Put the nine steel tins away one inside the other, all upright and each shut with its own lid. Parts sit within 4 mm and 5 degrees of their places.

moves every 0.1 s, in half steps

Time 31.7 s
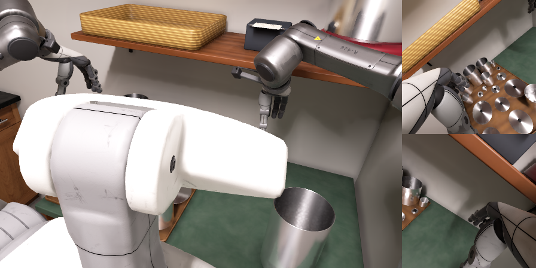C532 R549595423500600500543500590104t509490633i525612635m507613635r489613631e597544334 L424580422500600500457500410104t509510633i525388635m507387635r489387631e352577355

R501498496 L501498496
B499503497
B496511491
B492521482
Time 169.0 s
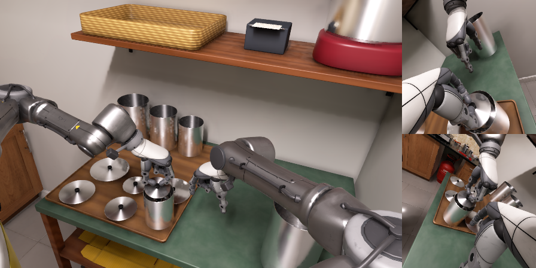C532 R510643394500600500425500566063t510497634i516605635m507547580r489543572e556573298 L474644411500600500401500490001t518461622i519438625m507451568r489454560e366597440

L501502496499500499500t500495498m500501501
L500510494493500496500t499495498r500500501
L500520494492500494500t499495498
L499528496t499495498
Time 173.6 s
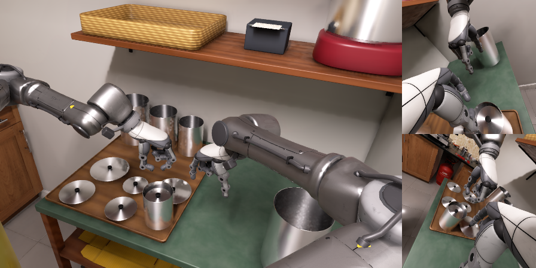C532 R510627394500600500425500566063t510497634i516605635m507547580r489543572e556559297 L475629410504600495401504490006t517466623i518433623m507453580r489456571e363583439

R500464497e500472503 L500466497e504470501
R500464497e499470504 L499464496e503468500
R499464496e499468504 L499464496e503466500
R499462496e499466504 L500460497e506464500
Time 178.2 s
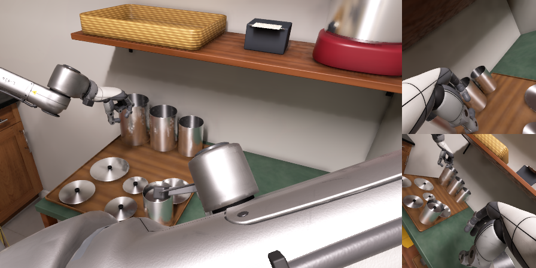C532 R511607357507599515504484599039t514523634i525578636m506578635r489579631e556509274 L438621467517597518432525431006t517466623i518433623m507453580r489456571e330550422

R569500533507538499500 L479496530504490496500
R568496534507538499500 L486496514503494497500
R569498533507538499500
R571500529507538499500e500510523
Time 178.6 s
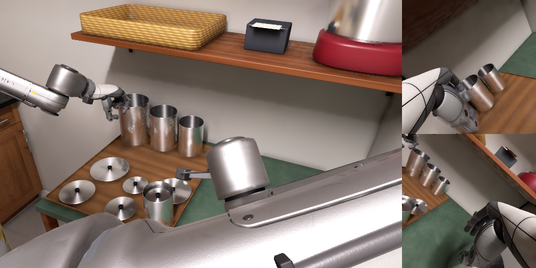C532 R525607365511598517531480593040t514523634i525578636m506578635r489579631e556511275 L435621472518596521436527428006t517466623i518433623m507453580r489456571e328550421

R572506525509538497500e504520521
R572514519509538497500e510532516
R572522510507536499500e514550509
R566532499507536499500e521564499
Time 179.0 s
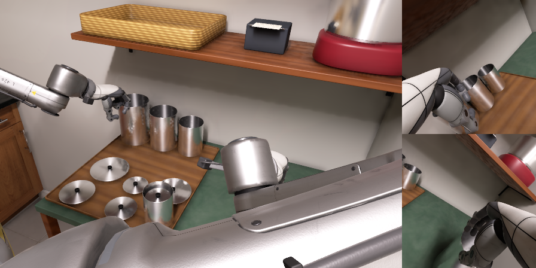C532 R541610370516597518554476581040t514523634i525578636m506578635r489579631e558516277 L435621472518596521436527428006t517466623i518433623m507453580r489456571e328551421

R561540488509536497500
R548542481507532499500 L499498496
R537538480506528497500
R523528483504520499500
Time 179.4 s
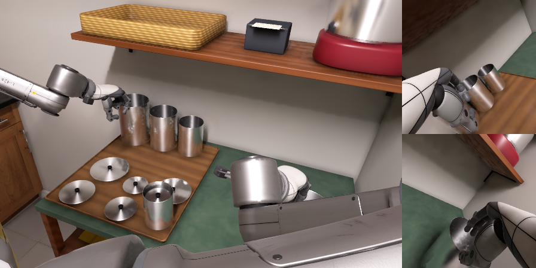C532 R552618367521596519571472565040t514523634i525578636m506578635r489579631e561528277 L435621472518596521436527428006t517466623i518433623m507453580r489456571e328551421

R514518489503514500500
R509508492
hold
R499500496
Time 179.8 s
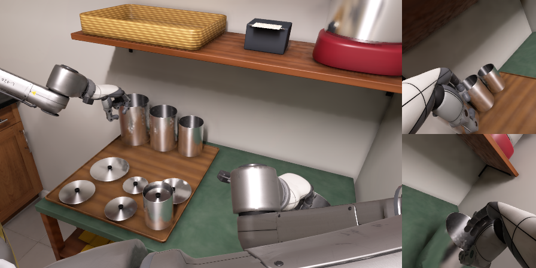C532 R554621366522596518575471560040t514523634i525578636m506578635r489579631e562531277 L435621472518596521436527428006t517466623i518433623m507453580r489456571e328551421

hold
Ri500498499m500499500r500499500
R500510497t501504500i500495499m500496500r500495500
R500526497t501507500i500492500m500492500r500492500e498518516
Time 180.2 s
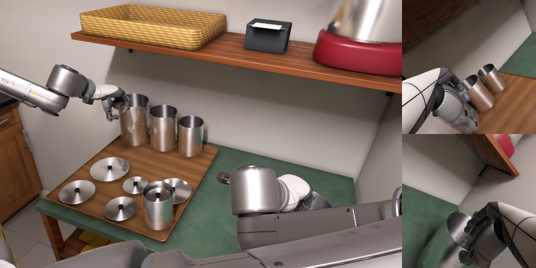C532 R554622366522596518575471560034t514525634i525575635m506576635r489576631e562531277 L435621472518596521436527428006t517466623i518433623m507453580r489456571e328551421

R499542496t502510500i500491500m500490500
R500550497t501508500i500497500m500495500r500495500
R501554496t500502500i500496500m500496500r500496500
R500554497t500502500e501540516
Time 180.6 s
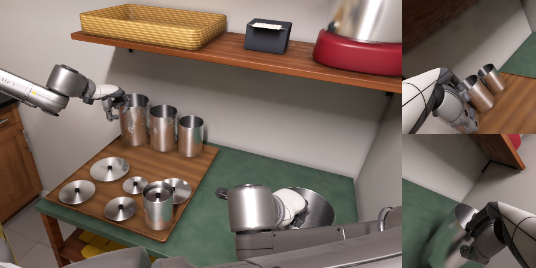C532 R554633366522596518575471560019t516533634i525568635m506568635r489569631e562539280 L435621472518596521436527428006t517466623i518433623m507453580r489456571e328551421

R499548496t500503499
R500540497t500498500i501500500e500542506
R499530499t500501501i501500500e504544496
R500520497t500506499i499496499m500498499e503540492
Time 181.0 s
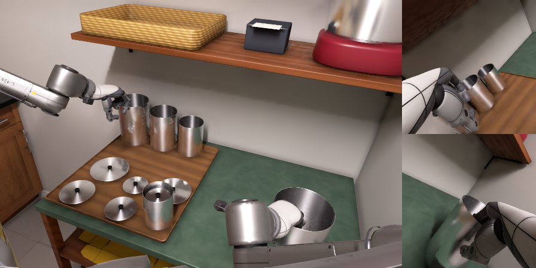C532 R554641366522596518575471560017t516534634i526567635m506567635r489568631e562547281 L435621472518596521436527428006t517466623i518433623m507453580r489456571e328551421

R499510496501500499500t500499500i499500500m501500500
R500504494t500499500m500501500
hold
hold
hold
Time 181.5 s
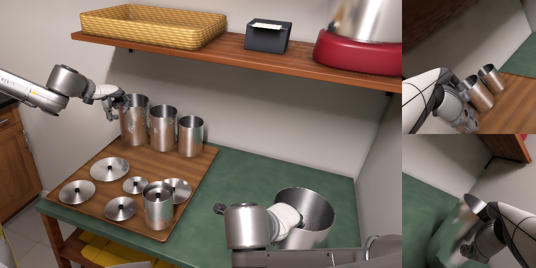C532 R554642366523596518574471560017t516534634i524566635m506567635r489568631e563550280 L435621472518596521436527428006t517466623i518433623m507453580r489456571e328551421

hold
Rt500502500i500498500m500498500r500497500
Rt501504500i500496500m500496500r500495500
Ri500496500m500496500r500495500
Rt500503500i500495500m500495500r500497500
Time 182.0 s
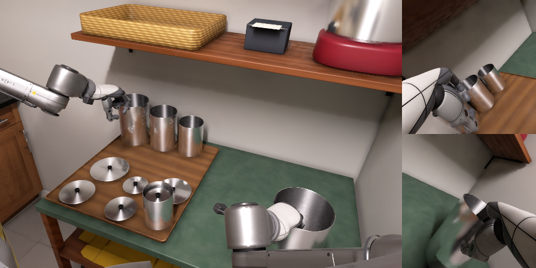C532 R554642366523596518574471560009t516538634i525563635m506563635r489564632e563550280 L435621472518596521436527428006t517466623i518433623m507453580r489456571e328551421

Rt500503500i500501500m500495500r499500500
Rm500495500
Rt500503500m500495500
Rt500503501m500500499r500500499
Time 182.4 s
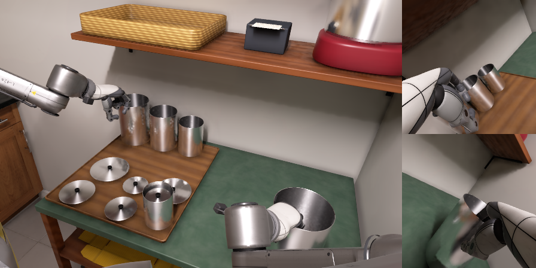C532 R554642366523596518574471560005t517541634i525564635m506559636r488565632e563550280 L435621472518596521436527428006t517466623i518433623m507453580r489456571e328551421

Rt500503500m500500499
Rt501504500
Rt501509497i500495499m500496499r500499500
Rt502521491i499488496m500492497r500497499
Rt504531484i498482493m499488495r500495498
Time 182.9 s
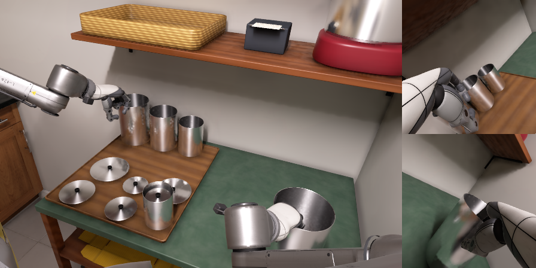C532 R554642366523596518575471560000t518545634i525561635m507560636r488565631e563550280 L435621472518596521436527428006t517466623i518433623m507453580r489456571e328551421

Rt504531484m499488494r500494498
Rt503531484
Rt503531484
Rt503531484
R499496499t503531484
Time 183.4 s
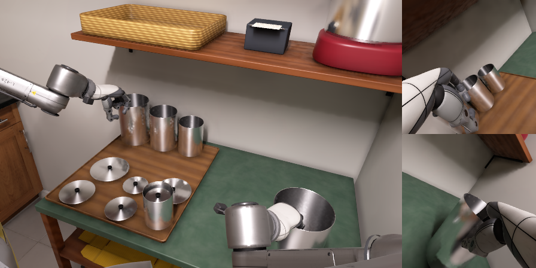C532 R554642365522596518575471560000t518545634i526560635m507559635r488564631e563550280 L435621472518596521436527428006t517466623i518433623m507453580r489456571e328551421

Rt503531484
Rt503531484
R500496497t503531484
Rt503531484
R500494497t503531484
R500482497t503531484
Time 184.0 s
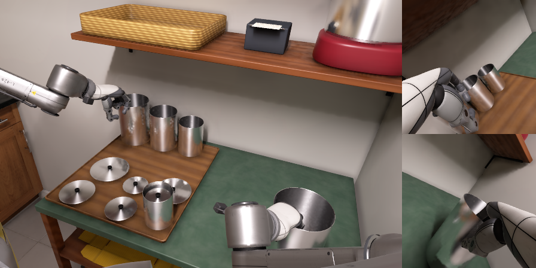C532 R554642366522596518575472560000t518545634i526560635m507558635r488563631e563550280 L435621472518596521436527428006t517466623i518433623m507453580r489456571e328551421

R499466499t503531484i496485493
R487462507501496499500t503531484m499489494
R469464517501490499500t503531484r501495498
R449476534501484496500t503531484e490490538 Le503508503
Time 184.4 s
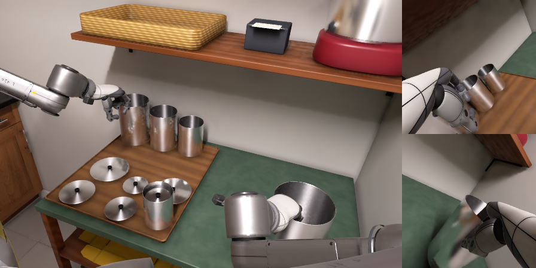C532 R551636368521596518573472562000t518545634i523560634m506558635r488561630e563546280 L435621472518596521436527428006t517466623i518433623m507453580r489456571e328551421

R432488548501478496500t503531484r500498499
R423496556503474497500t503531484e484504558 Le504500504
R422496557503472497500t503531484e481504558 Le504500504
R423494556503470497500t503531484e481504555
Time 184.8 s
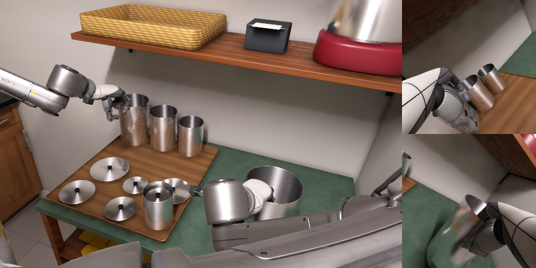C532 R536636380519596522561471574000t518545634i523560634m506558635r488562630e559546292 L435621472518596521436527428006t517466623i518433623m507453580r489456571e328550421

R423494553501472499500t503531484e480506554
R422492555503472500500t503531484e477506554
R422494555504472499500t502531484m500489494e473506555
R430494549504474499500t502531484e477506548
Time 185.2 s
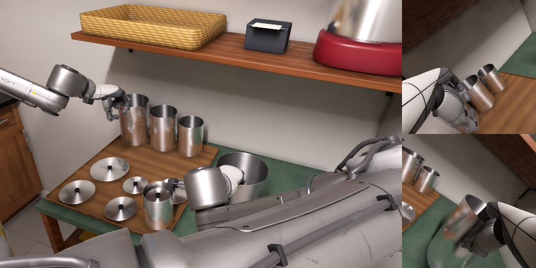C532 R520635392514596525544471585000t518545634i523560634m506558635r488562630e554547304 L435621472518596521436527428006t517466623i518433623m507453580r489456571e328550421

R440494542503478497500t502531484e477508539 Le503504503
R457494528503484500500t502531484i499486494e486506528
R472494517503490500500t502531484
R484494507t502531484
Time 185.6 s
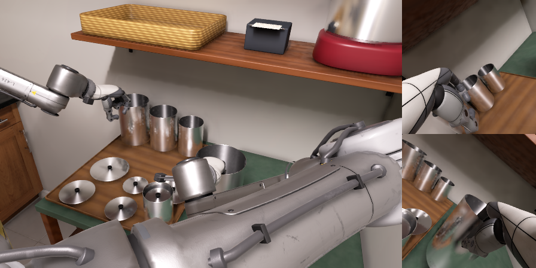C532 R510636400510596526534472590000t518545634i523560634m507558635r488562630e551548310 L435621472518596521436527428006t517466623i518433623m507453580r489456571e329550421

R494492500504498499500t502531484
Rt502531484
Rt502531484
Rt502531484
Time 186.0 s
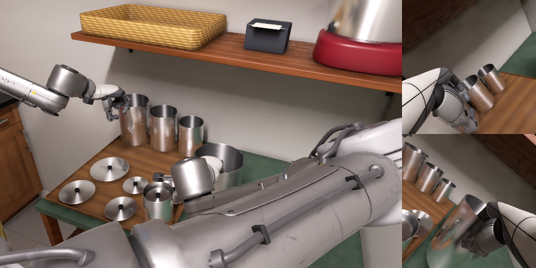C532 R509636400510596527533471590000t518545634i523560634m507558635r488562630e550548310 L435621472518596521436527428006t517466623i518433623m507453580r489456571e329550421

R500504500t502531484m498488494
R500516506t502531484
R499520507t501531484
R497518503504500499500t501531484
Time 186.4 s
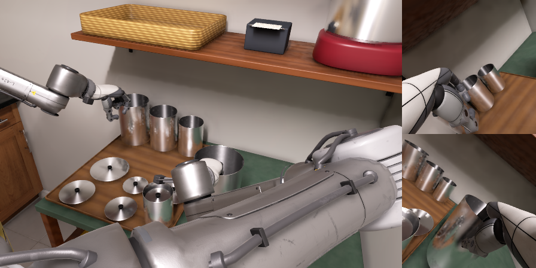C532 R510639402510596527533471590000t518545634i523560634m506558635r488562630e550551311 L435621472518596521436527428006t517466623i518433623m507453580r489456571e329550421

R497514497t501531484e496518504
R499510493t501531484i500487495m500488493
R499504493t501531484
Rt501531484
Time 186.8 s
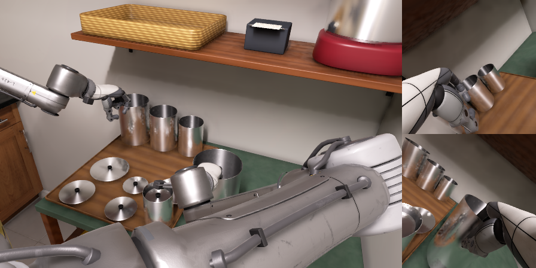C532 R509642401510596528533471590000t518545634i524560634m507558635r488562630e549554312 L435621472518596521436527428006t517466623i518433623m507453580r489456571e328550421

Rt501531484
Rt501531484
R500498497500500500500t500527487i498489495m499490494r500498499
Rt500512496i499495499m499496498r500499500
Rt500499500i501500500m500499500r500500499
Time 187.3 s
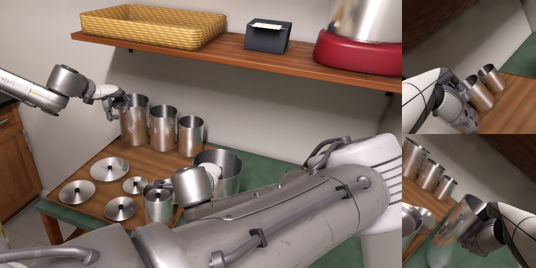C532 R509642401510596527533471590000t518545634i524561635m507558635r488563631e549554312 L435621472518596521436527428006t517466623i518433623m507453580r489456571e329550421

R499498496i501500500m500501500r500501500
Ri500501500
Rt500500499m500501499r500501500
Rt500499499i500502499m500502499r500503500
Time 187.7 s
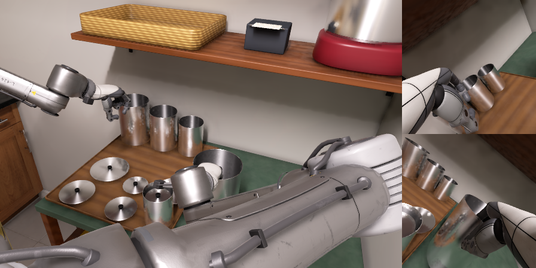C532 R509642401510596527533471590003t517542634i525563635m507560635r488564630e549554312 L435621472518596521436527428006t517466623i518433623m507453580r489456571e329550421

Rt499493500i500506500m500507500r500506500
Rt498488500i500512500m500510500r500510501
Rt498487500i500515500m500511500r500511501
Rt498489500i500512500m500511500r500512501
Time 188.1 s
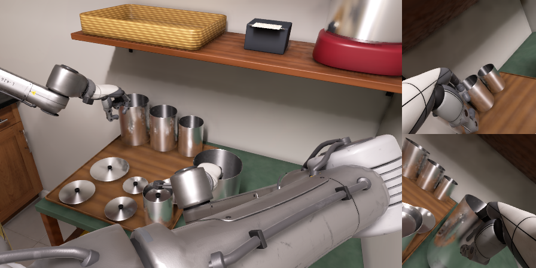C532 R509642401510596528533471590025t515532634i525575635m507570635r488574631e549554312 L435621472518596521436527428006t517466623i518433623m507453580r489456571e329550421

Rt499491500i500508500m500509500r500509500
Ri500502501r500505500
Rr500501500
Ri500498500r500498500
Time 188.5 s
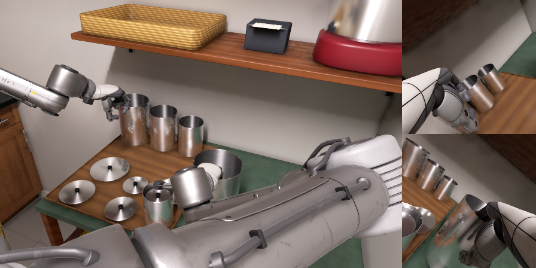C532 R509642401510596528533471590041t514523634i525581636m507579635r488582631e549554312 L435621472518596521436527428006t517466623i518433623m507453580r489456571e329550421

Ri500497500r500497500
hold
hold
Re503514494
Re513554470
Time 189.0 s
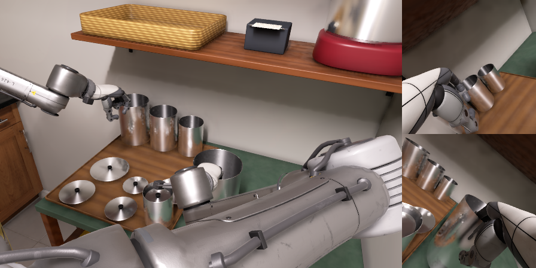C532 R509642401510596528533471590040t514523634i525578636m507579635r488580631e550555311 L435621472518596521436527428006t517466623i518433623m507453580r489456571e329550421

Re516586453
Re509602449
R499500496e500610446
Re490614448
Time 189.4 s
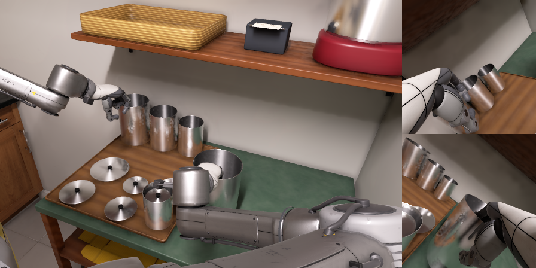C532 R509642401510596527533471590040t514523634i525578636m507579635r488580631e552574301 L435621472518596521436527428006t517466623i518433623m507453580r489456571e329550421

Re479614450
Re469612455
Re459612459
Re448610461
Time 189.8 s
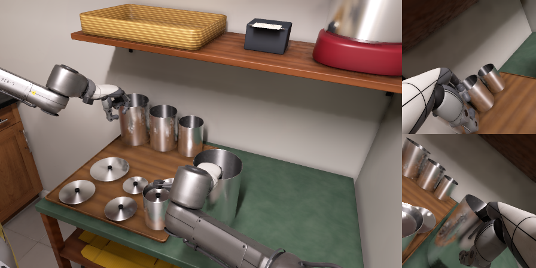C532 R509642401510596527533471590040t514523634i525578636m507579635r488580631e546597291 L435621472518596521436527428006t517466623i518433623m507453580r489456571e329550421

Re437608467
R500498497e427602474
R500500497e432584483
Re459544493
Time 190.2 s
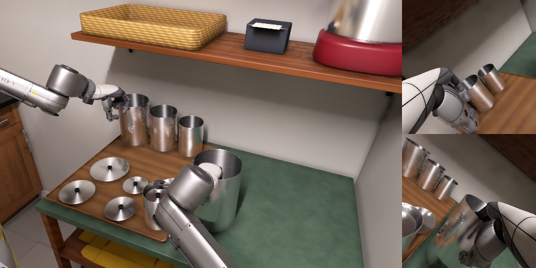C532 R509642401510596527533471590040t514523634i525578636m507579635r488580631e533617285 L435621472518596521436527428006t517466623i518433623m507453580r489456571e329550421

hold
R500498497
hold
hold
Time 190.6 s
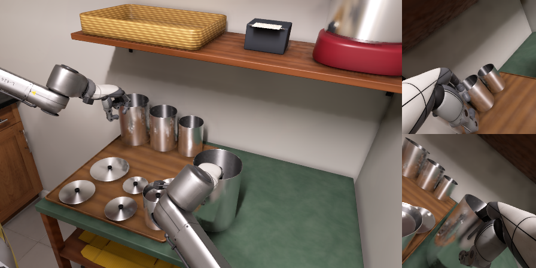C532 R509642401510596528533471590040t514523634i525578636m507579635r488580631e531618285 L435621472518596521436527428006t517466623i518433623m507453580r489456571e329550421

Le496524499
Le490556490
Re499500504 Le486582483
L500498497e489596480
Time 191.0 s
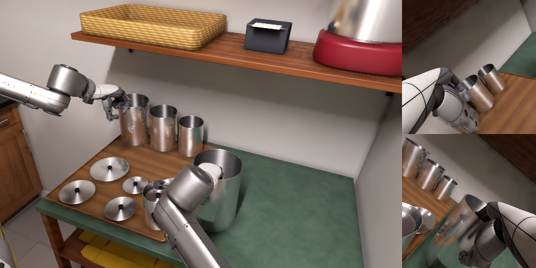C532 R509642401510596528533470590040t514523634i525578636m507579635r488580631e531618284 L435621472518596521436527428006t517466623i518433623m507453580r489456571e326559419

Le494604477
Le503608475
Le510614470
Le521618468
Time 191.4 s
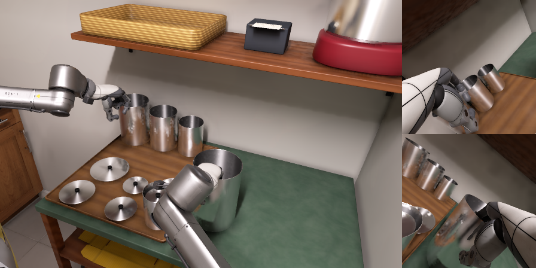C532 R509642401510596528533470590040t514523634i525578636m507579635r488580631e531619285 L435621472518596520436527428006t517466623i518433623m507453580r489456571e326581413

L500496497e533618465
Le545618464
Le555616462
Le568612461
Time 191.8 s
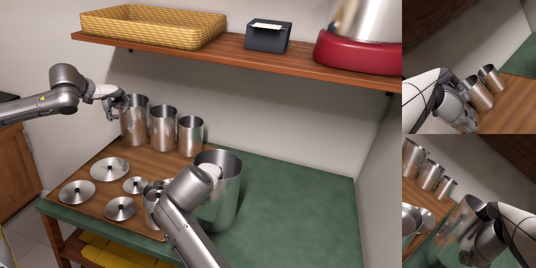C532 R509642401510596528533471590040t514523634i525578636m507579635r488580631e531619285 L435621472518596520436527428006t517466623i518433623m507453580r489456571e334605405

Le582606461
Le592598462
Le574568472
hold
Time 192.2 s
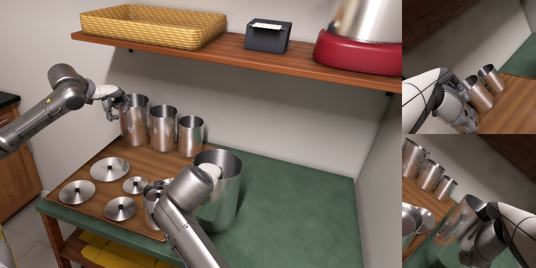C532 R509642401510596528533471590040t514523634i525578636m507579635r488580631e531619285 L435621472518596520436527428006t517466623i518433623m507453580r489456571e350624397

hold
hold
hold
hold
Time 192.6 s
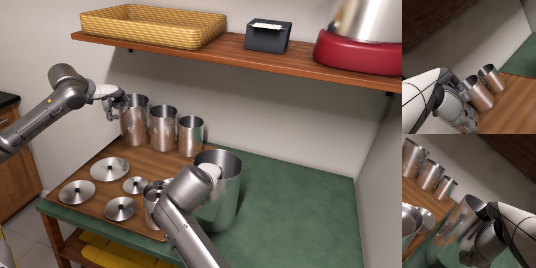C532 R509642401510596528533470590040t514523634i525578636m507579635r488580631e531618285 L435621472518596521436527428006t517466623i518433623m507453580r489456571e351625397

Lt499503503i499495505m500500505r500501501
Lt497515510i498481512m499496522r500502514
Lt494531512i500467512m498473545r499492540
Lt493536507i506467505m497449547r497452556
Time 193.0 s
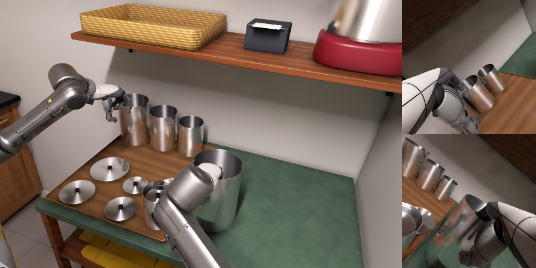C532 R509642401510596528533470590040t514523634i525578636m507579635r488580631e531618285 L435621472518596521436527428036t513481633i517411636m505448607r489458590e351625397

Lt495528500i504479499m498448528r499433542
Li506489498m502467508r501444516
Lt499506498m503480500r501477500
Lr501491498
